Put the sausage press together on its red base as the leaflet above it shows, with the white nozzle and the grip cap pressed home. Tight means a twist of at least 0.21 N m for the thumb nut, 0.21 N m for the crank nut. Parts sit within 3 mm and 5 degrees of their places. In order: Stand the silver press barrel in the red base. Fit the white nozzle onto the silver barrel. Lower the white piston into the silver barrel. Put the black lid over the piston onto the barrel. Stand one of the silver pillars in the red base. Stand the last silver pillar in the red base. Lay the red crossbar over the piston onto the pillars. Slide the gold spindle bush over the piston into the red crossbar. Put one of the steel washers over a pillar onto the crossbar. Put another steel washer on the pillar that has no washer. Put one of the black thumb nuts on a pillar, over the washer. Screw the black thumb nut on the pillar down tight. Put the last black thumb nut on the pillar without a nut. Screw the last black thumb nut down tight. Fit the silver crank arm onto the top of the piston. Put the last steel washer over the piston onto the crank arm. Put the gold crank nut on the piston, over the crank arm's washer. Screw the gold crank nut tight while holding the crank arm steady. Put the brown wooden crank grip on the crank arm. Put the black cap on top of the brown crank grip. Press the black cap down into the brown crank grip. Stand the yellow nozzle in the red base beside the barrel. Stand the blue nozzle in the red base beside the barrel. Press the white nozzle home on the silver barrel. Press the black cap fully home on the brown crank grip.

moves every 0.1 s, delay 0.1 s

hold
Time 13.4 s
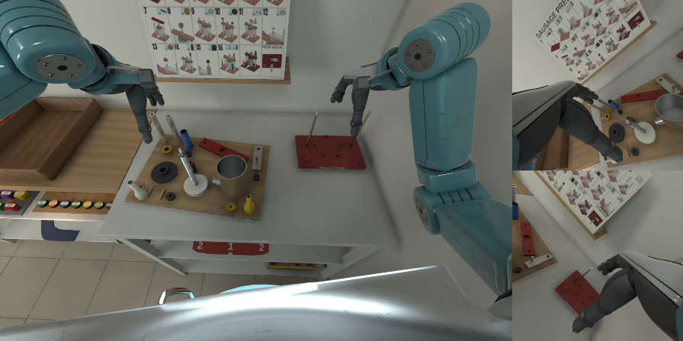C555 R553578346500600500487500599096t515488623i521606624m504606625e589585289 L445571334500600500513500401096t515512623i524395624m506394625e387546275 E493555

hold
Li501500500
Li502500500m501500500
Lm502500500
Li502500500
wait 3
L500500499500501500500
L497501496500504500500
L492503491500509500500
L486505482500517500500
L480507475500524500500
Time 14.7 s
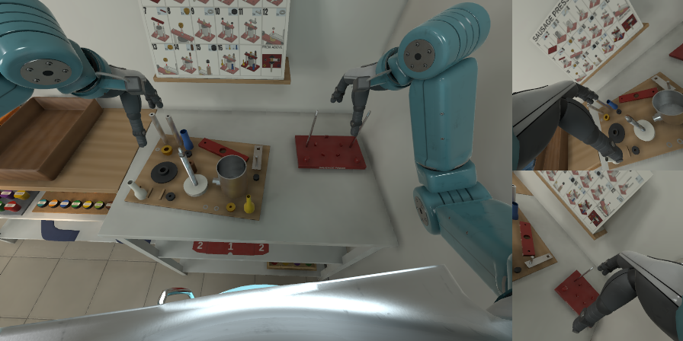C555 R552578346500600500487500599096t515488623i521606624m504606625e589585289 L443572331500600500504500400096t515512623i524395624m506394625e385546272 E493555

L477508471500528500500
L477509470500529500500
L477509470500530500500
L476509470499530500500
L476509469499530500500
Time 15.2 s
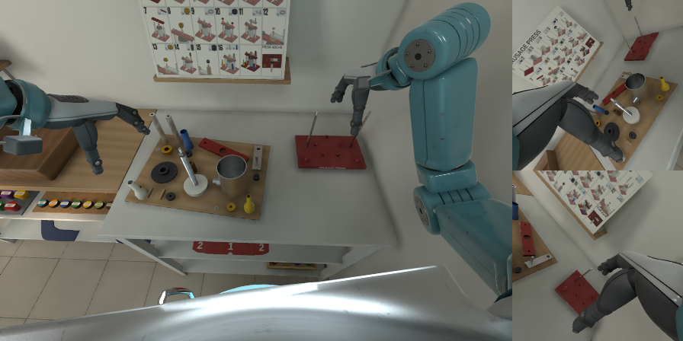C555 R553578346500600500487500599096t515488623i521606624m504606625e589585289 L432577315500600501453500412096t515512623i524395624m506394625e370545247 E493555

L477509470500530500500
L478509471500530500500
L479509473499528500500
L484507479499521500500
L490504486500513500500
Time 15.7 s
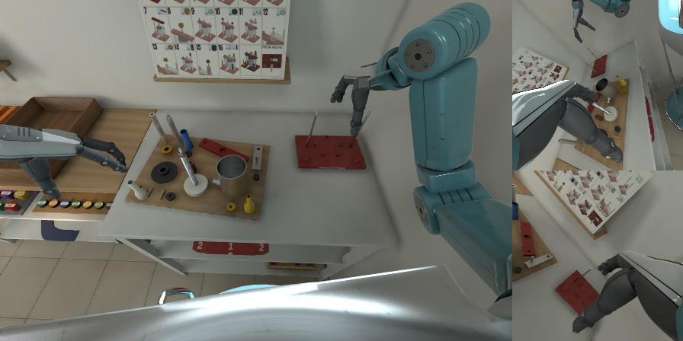C554 R553578346500600500487500599096t515488623i521606624m504606625e589585289 L421581301500600500418500443096t515512623i524395624m506394625e366539227 E493555

L496502493500507500500
L499501498
hold
hold
R484500505e498493508
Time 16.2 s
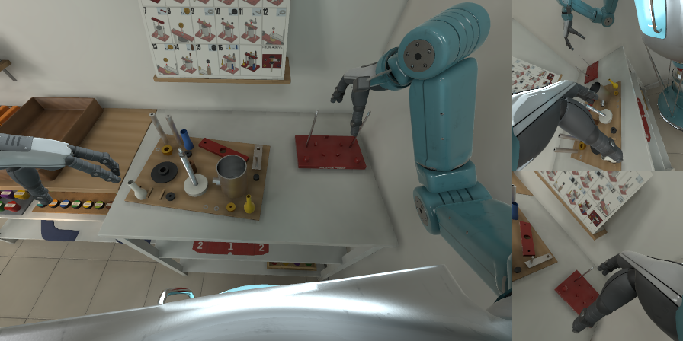C555 R553578346500600500487500599096t515488623i521606624m504606625e589585289 L418582297500600500411500454096t515512623i524395624m506394625e366537224 E493555

R467500511e496486516
R456502516502500499500e493481520
R453504518505499498500e487484518
R456509517509498497500e483494511
R462513515513497495500
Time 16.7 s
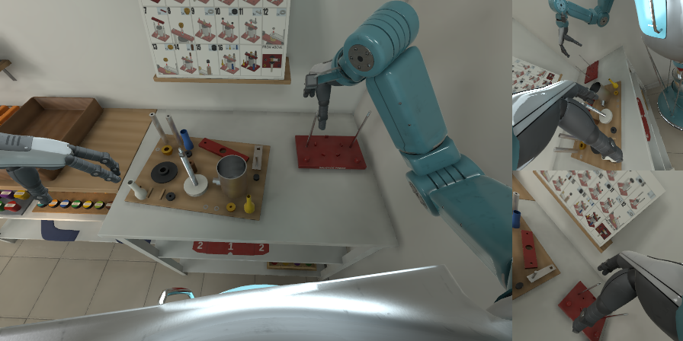C555 R534579353503600505486496599096t515488623i521606624m504606625e586578297 L418582297500600500411500454096t515512623i524395624m506394625e366537224 E493555

R468516513516497493500
R472517513517497493500
R474517513517496493500
R475517512517496492500
R475518512518496492500
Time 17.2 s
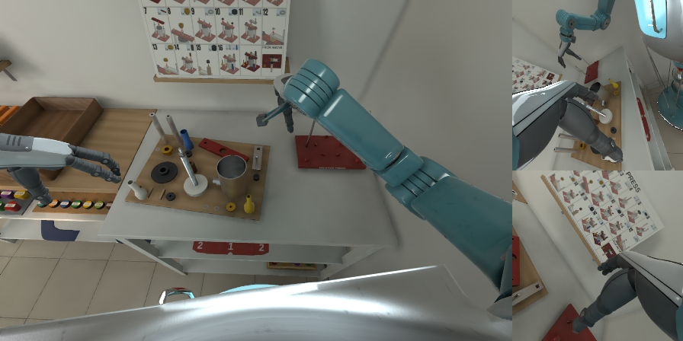C555 R518587361514593533478470593096t515488623i521606624m504606625e578581297 L418582297500600500411500454096t515512623i524395624m506394625e366537224 E493555

R475518513518497493500
R475518513517497493500
R475518513517497493500
R475518513517497492500
R475518513517496492500
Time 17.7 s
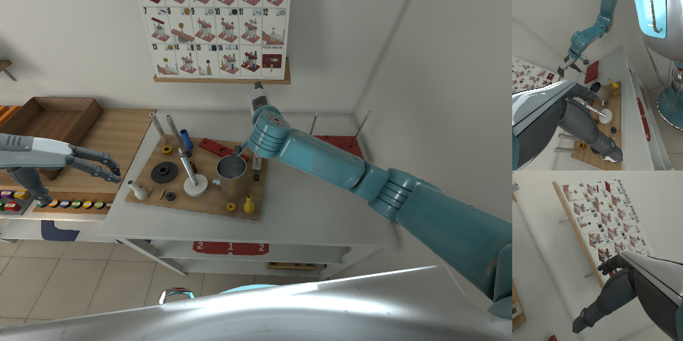C555 R505596369524575562467446578096t515488623i521606624m504606625e570586295 L418582297500600500411500454096t515512623i524395624m506394625e366537224 E493555

R475518513517496493500e481502500
R476517512516497493500
R481513510513497494500
R487510507509498496500
R494505504505499498500
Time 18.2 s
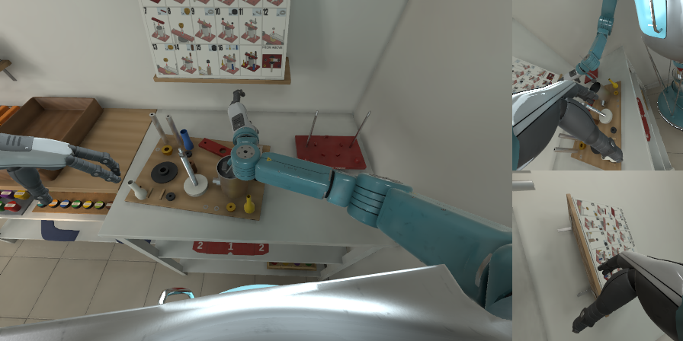C555 R493604376528552581456432559096t515488623i521606624m504606625e559588294 L418582297500600500411500454096t515512623i524395624m506394625e366537224 E493555

L500500500
hold
hold
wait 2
B500500494
B501501482
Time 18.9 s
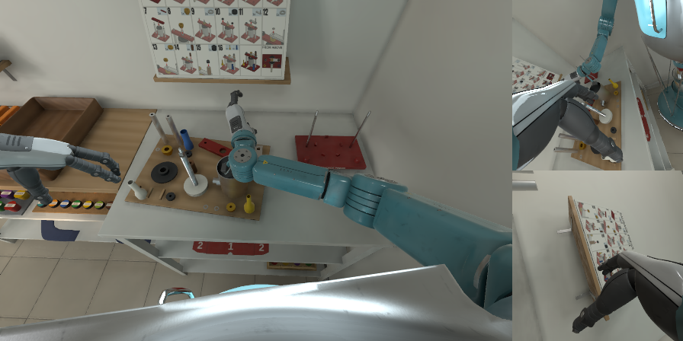C555 R492604376528549582455431557096t515488623i521606624m504606625e557588294 L418582297500600500411500454096t515512623i524395624m506394625e366537224 E493555

B502501470
B503501459
B503502449
B503502440
B504502433
